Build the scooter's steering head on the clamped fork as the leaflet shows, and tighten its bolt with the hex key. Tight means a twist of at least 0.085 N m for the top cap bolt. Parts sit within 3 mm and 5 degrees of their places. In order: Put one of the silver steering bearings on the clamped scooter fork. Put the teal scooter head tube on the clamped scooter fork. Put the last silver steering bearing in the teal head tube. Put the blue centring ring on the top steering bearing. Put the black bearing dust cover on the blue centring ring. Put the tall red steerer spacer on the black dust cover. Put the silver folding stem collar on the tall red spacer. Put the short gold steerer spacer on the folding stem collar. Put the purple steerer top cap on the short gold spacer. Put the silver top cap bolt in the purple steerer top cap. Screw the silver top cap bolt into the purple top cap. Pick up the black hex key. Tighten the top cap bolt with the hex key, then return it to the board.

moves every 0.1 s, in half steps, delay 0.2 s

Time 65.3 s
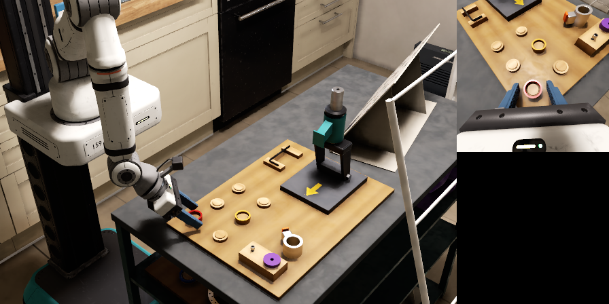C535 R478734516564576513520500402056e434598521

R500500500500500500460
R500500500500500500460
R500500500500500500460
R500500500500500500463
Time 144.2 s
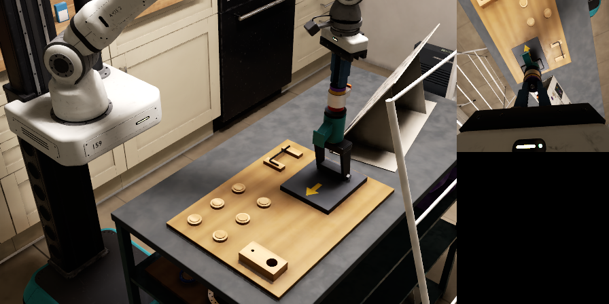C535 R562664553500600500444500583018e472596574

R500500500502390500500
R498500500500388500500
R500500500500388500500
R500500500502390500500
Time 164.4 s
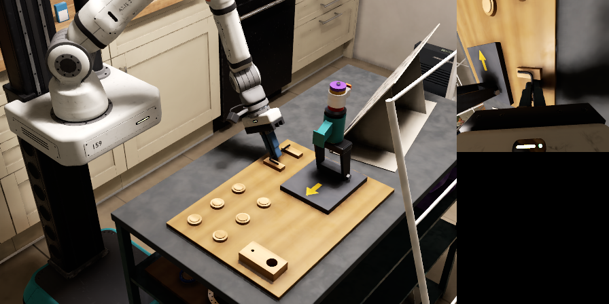C535 R530734578536586465437550560004e475596596

R503446496513508505500
R505450495517510506500
R505454495521510506500
R505458497521510506500
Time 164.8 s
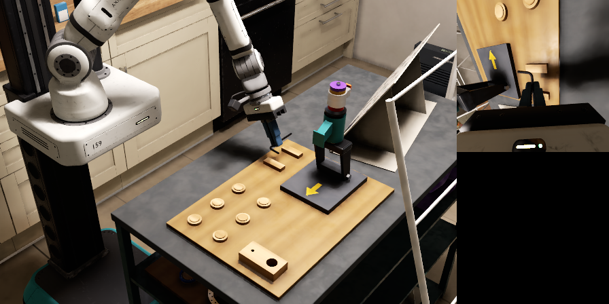C535 R531723577533589469438545565004e468589593

R507458497522512504500
R507456497523512507500
R507450497525514507500
R507440495531516508500
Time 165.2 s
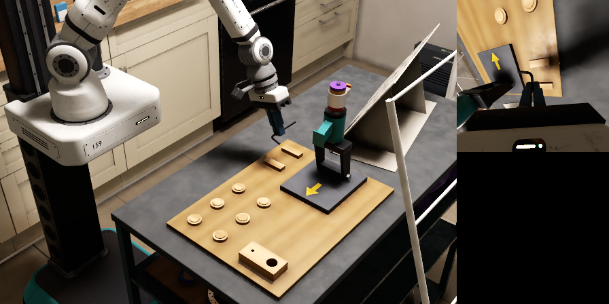C535 R532714576528594480443532575004e461583589

R511428496537520510500
R513414497544524513500
R517404495550526514500
R524398491552528513500
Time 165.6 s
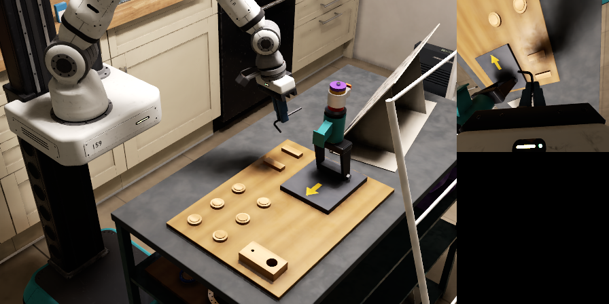C535 R534701575521598499451512587004e455579584

R532400482554528513500
R545410472554528515500
R555420462554528515500
R563426454554530515500
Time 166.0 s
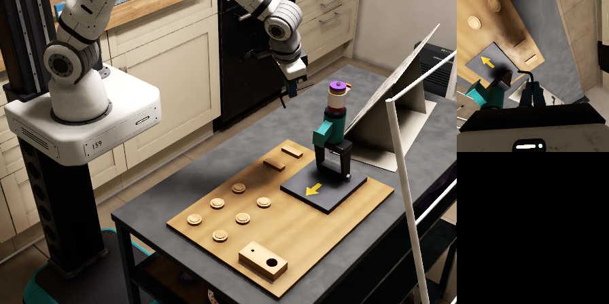C535 R539680573515594532470474592004e453578575

R568430449556530516500
R570432447554530515500
R570436447552530515500
R558450455546526514500
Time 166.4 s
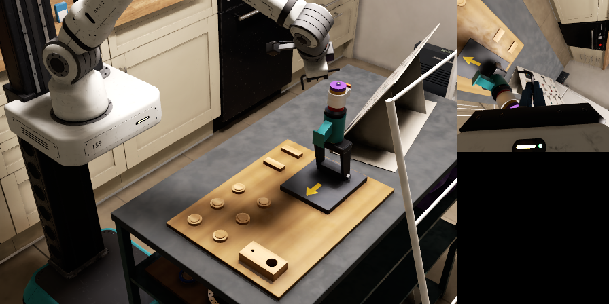C535 R552663564516576563492438578004e462588562

R547470463536520512500
R532494476523512507500
R517512487513508505500
R505516497
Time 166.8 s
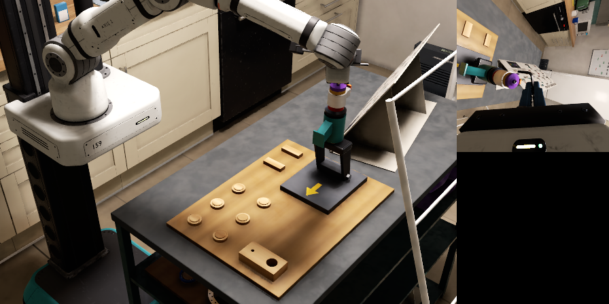C535 R564651554523554581511416553004e470604551

R500514500
hold
hold
R500500500
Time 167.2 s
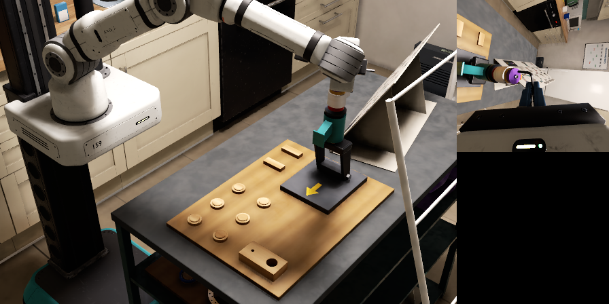C535 R566654552525550583514413548004e472608548

R500500500
hold
R504502499
R509502498
R511502498
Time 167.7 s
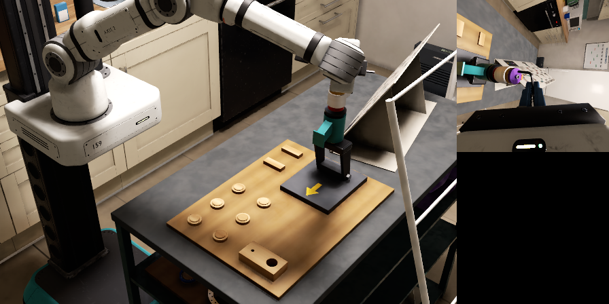C535 R567654552524550583514413548004e472608548

R511502498502500500500
R509502498
R509504498
R508504500
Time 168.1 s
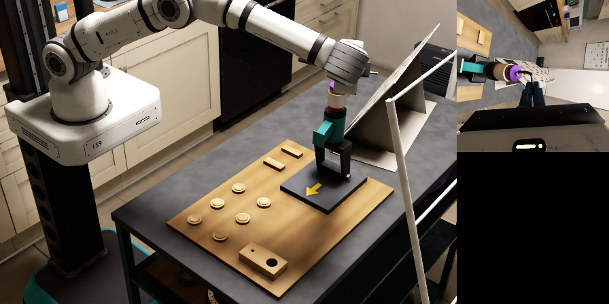C535 R569655552524550583514413548004e474611548

R504502503
R501502504
hold
R502502502
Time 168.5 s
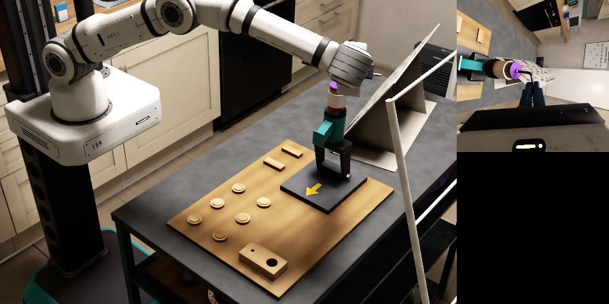C535 R570656552524549584514413547004e475613547

hold
hold
R502502502
hold
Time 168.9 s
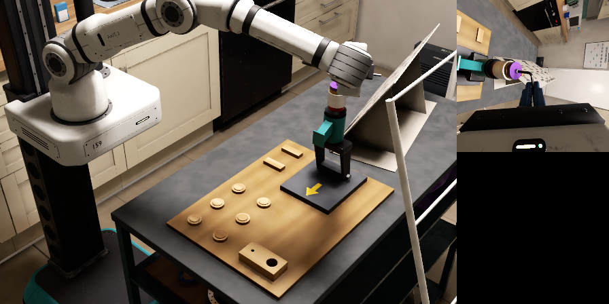C535 R570656552524549584514413547004e476613547

hold
R500500500
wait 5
R500500498498504500500
R500502498498510500500
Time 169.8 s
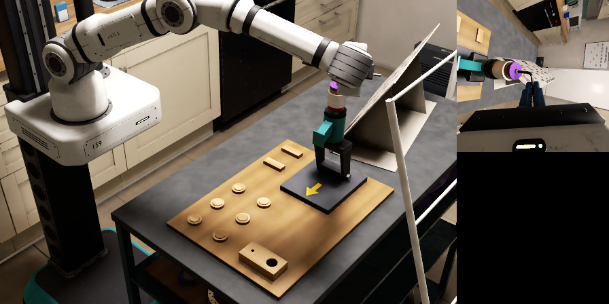C535 R570656552524549584514413547004e476613548

R499502496500514498500
R499504496500514498500
R499504494500516500500
R499504496498516502500
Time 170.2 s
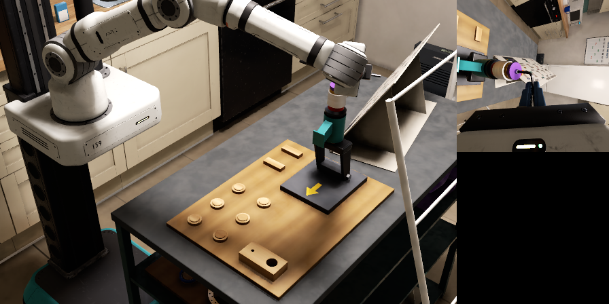C535 R570656552529549582517413546004e473609548

R499504496498514500500
R499504496498514500500
R499504496498516502500
R499504496498516502500
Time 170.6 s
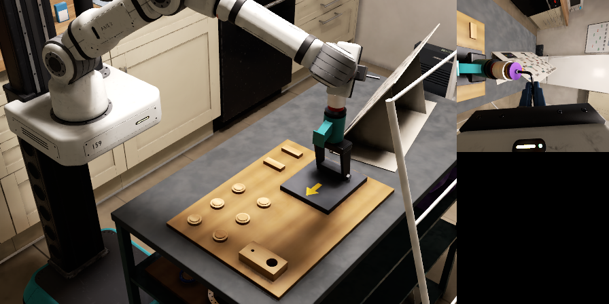C535 R570656551539549578522413544004e469603549

R498504498498514500500
R498504498500514500500
R498504498500514500500
R496504497498516502500
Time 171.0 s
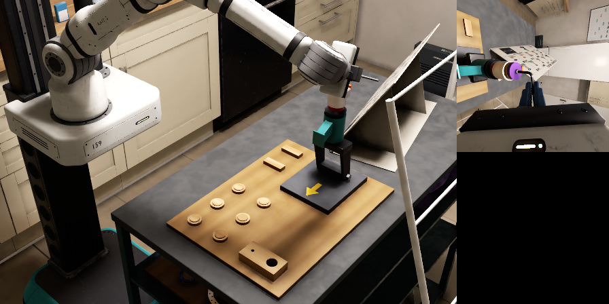C535 R570656550548549573527413541004e466598551

R496504497498516502500
R496504497500514500500
R496504497500514500500
R496502499498514502500
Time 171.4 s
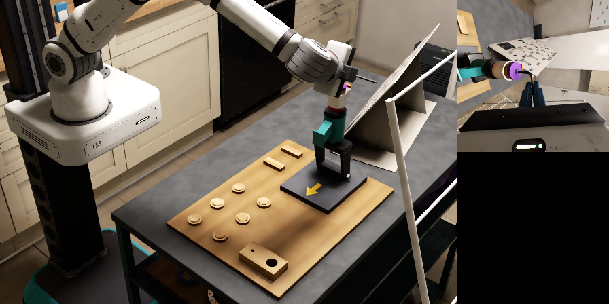C535 R570656549556549566532413538004e462593553

R498500500498512502500
hold
hold
hold
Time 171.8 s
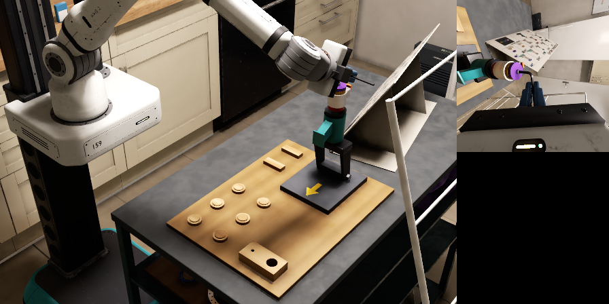C535 R569657548563550560536413535004e459589555

R498500500500506500500
R496500497500514500500
R496502497500518500500
R496502497500518500500
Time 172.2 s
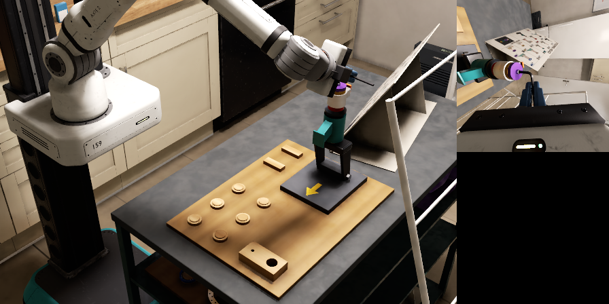C535 R569657548564550559537413534004e458588556

R496502499500518500500
R494502499500520500500
R494502499500520502500
R496502499500518502500
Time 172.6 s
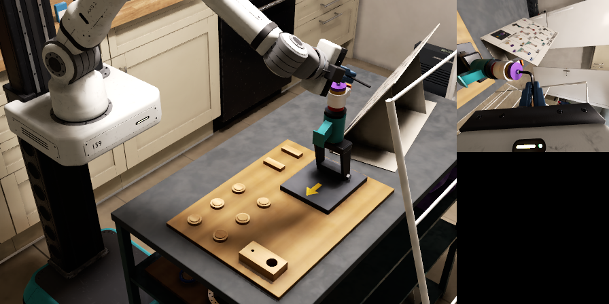C535 R568657547572549550540413528004e455584558

R496502499500518502500
R494502501500518500500
R494504499502518500500
R496504501502516502500
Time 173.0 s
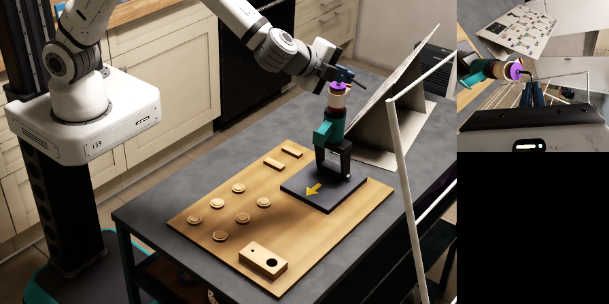C535 R567657546578549538544413522004e451580562

R498502502500510502500
R497502504500504502500
hold
hold
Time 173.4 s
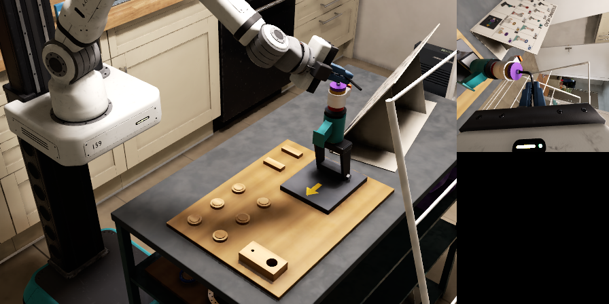C535 R567657546582549529546413517004e449578564

R499502504500502502500
R498502502500510502500
R496502501500516500500
R496502501500518500500
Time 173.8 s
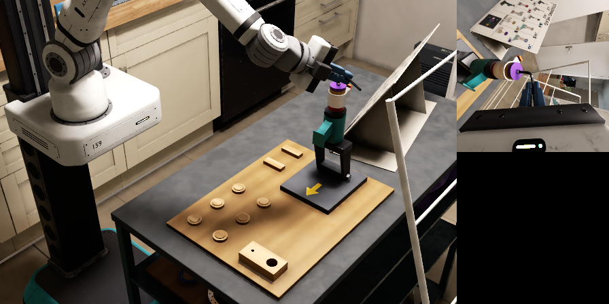C535 R567657546582549528547413516004e448578565

R496502501502518502500
R496502501502518502500
R496502501500518500500
R495502503500520500500
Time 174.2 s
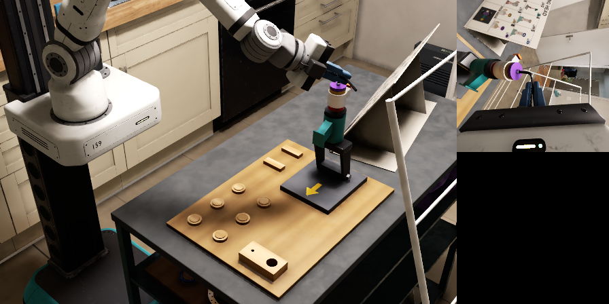C535 R566657545585549517548413510004e446575568

R496502501502520502500
R496502501502518502500
R495502503502518500500
R495502503500520500500
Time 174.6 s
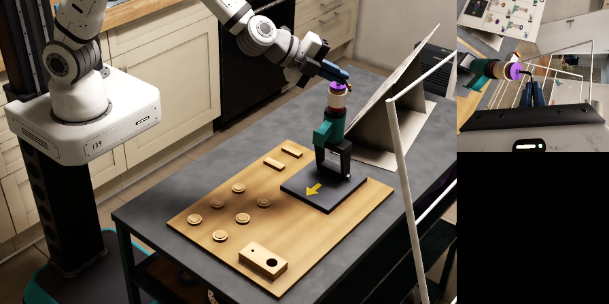C535 R565657545587549505549413503004e444574571

R497502504500516500500
hold
hold
hold
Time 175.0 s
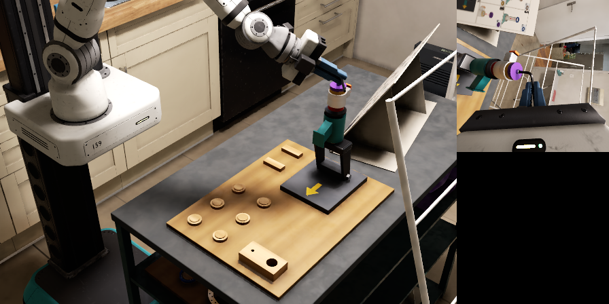C535 R563657545587549494549413497004e442572574

R499504504502504500500
R500502502502508500500
R500502502502512502500
R497502504500514502500
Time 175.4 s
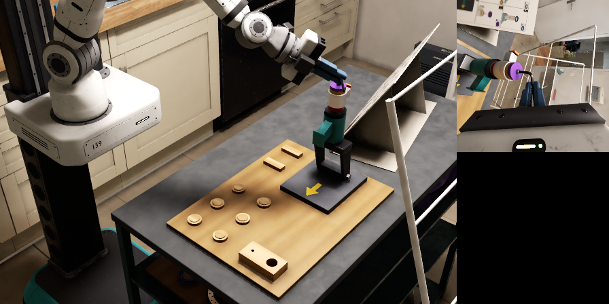C535 R563657545587549493549413496004e442572574

R497502504500512500500
hold
R502502502502502500500
hold
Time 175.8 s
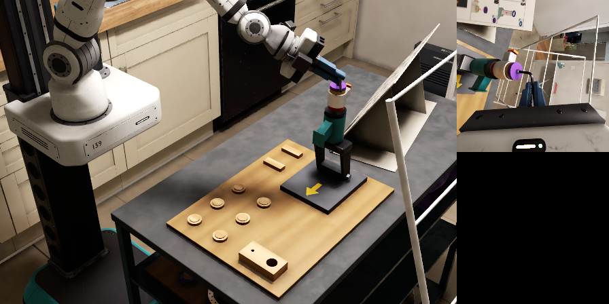C535 R563657545586549485549413492004e442572576

hold
R504502503502494500500
R505502503502486500500
R505502503500480500500
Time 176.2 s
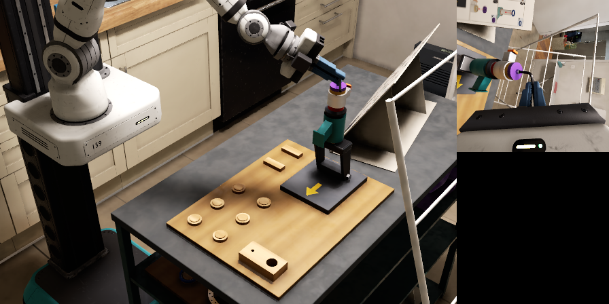C535 R563657545586549485548413492004e442572576

R505502503500480500500
hold
hold
hold
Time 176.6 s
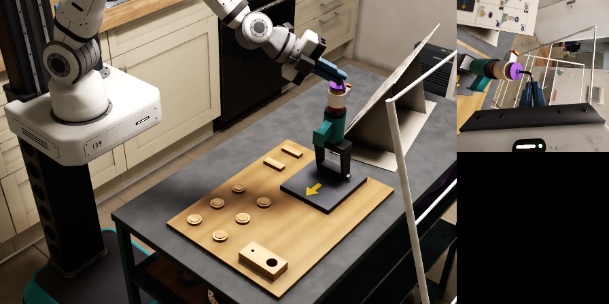C535 R564657545587549495549413497004e443572574

R502500502500498502500
R502496502
R502492502
R502488502
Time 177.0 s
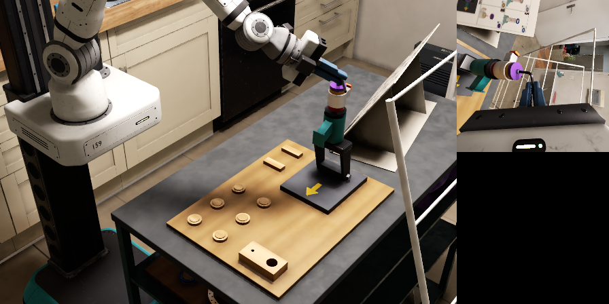C535 R564657545587549497549413498004e443573573

R500490500
R500496500
hold
hold
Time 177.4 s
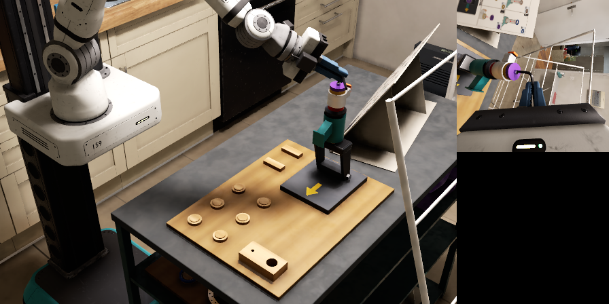C535 R564655545587550497550413498004e442572573

R498492500
R496486501498498502500
R489488506493492505500
R481496512486484509500
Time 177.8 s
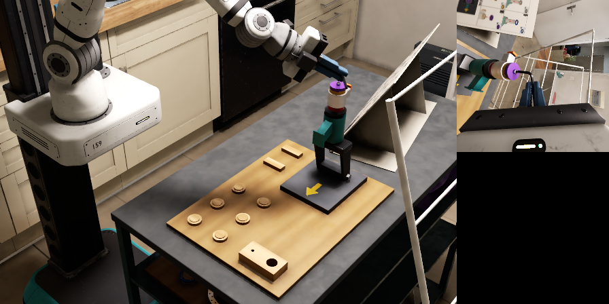C535 R564654545587550497550413498004e442572574

R472512519478474516500
R463530523471466523500
R455546528466460526500
R451554529466456526500
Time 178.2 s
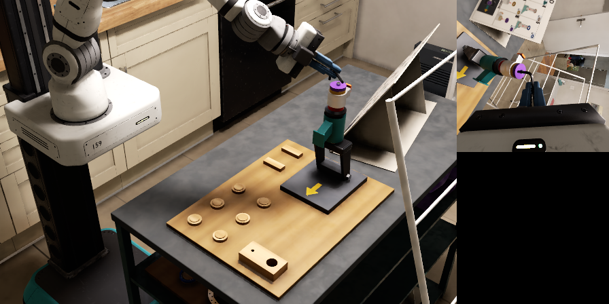C535 R559655548582557503556419517004e439570574

R451556529466454526500
R451558529464454525500
R453558529465452523500
R455558528465452521500
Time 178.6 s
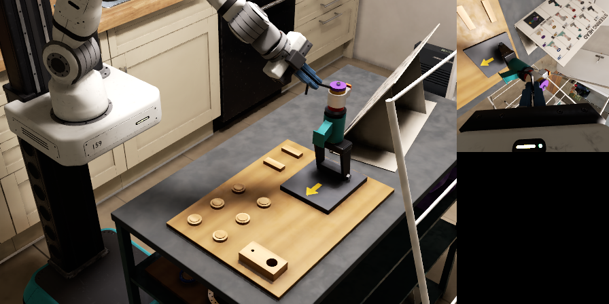C535 R549666554568573510558439554004e438570575

R462560525465452521500
R468564526465452519500
R476566528466452517500
R480566527464452515500
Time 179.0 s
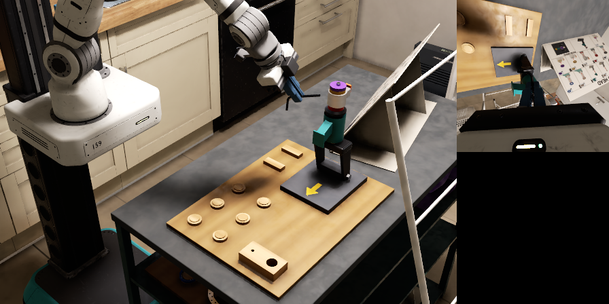C535 R541677559553584511543462582004e440571576

R483566525464452515500
R484566527463450513500
R485564525463452511500
R487562524465456509500
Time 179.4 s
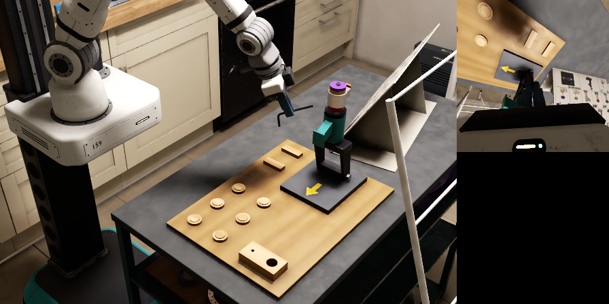C535 R537694566538592503509493599004e447574578

R488556520468460506500
R488550518470462506500
R490542516473466505500
R493538515475470503500
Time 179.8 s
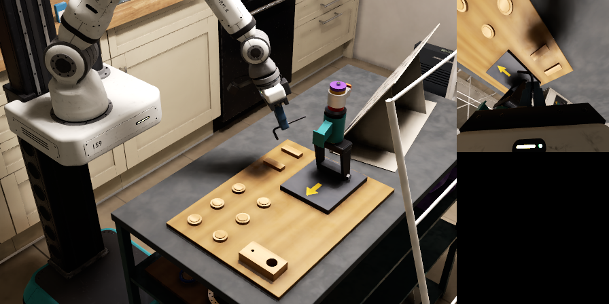C535 R534705570534594492480515597004e455579583

R493538513475474503500
R493536513475474503500
R493538515475472503500
R495540515473472501500
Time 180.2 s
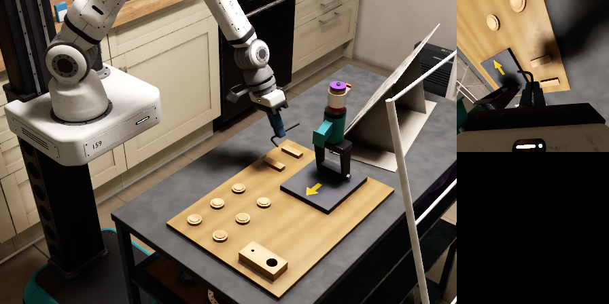C535 R532715574534592481457533584004e461583587

R497546514475474501500
R498550512479478502500
R498550510485484501500
R499546506492490498500
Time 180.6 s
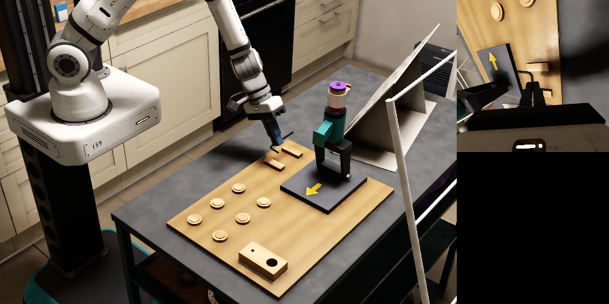C535 R531725577537588471441546566004e467588592

R500536502496496499500
R498526500
R500514500
R500508500
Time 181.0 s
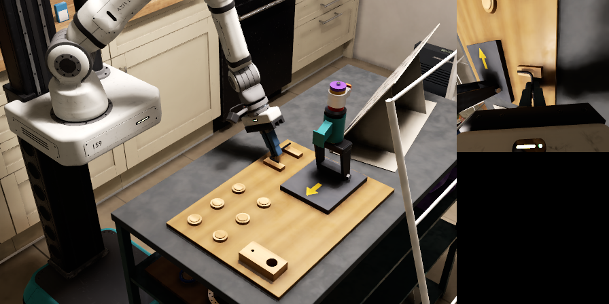C535 R531734578538587468437550560004e474596595

hold
hold
R500500500500500500510
R500500500500500500509
hold
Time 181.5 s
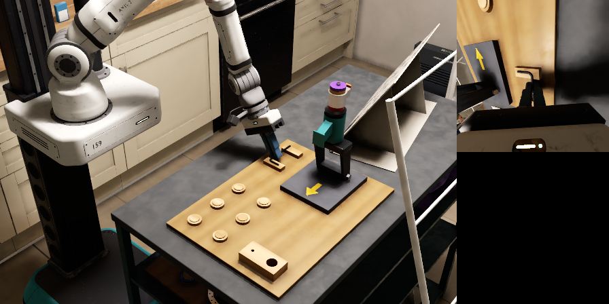C535 R531735578538587468437550560004e476597595

hold
hold
R495494503
R493486505
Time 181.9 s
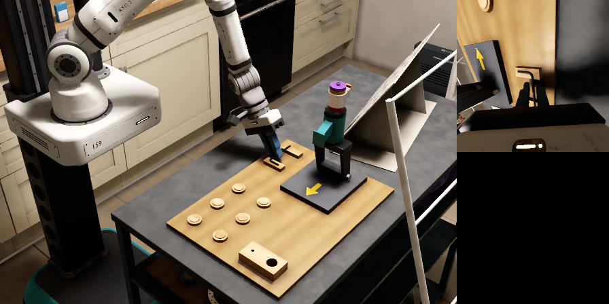C535 R531735578538587468437550560013e476597595

R489472506
R482458507500500500540
R475442503500500500540
R470430498500500500540
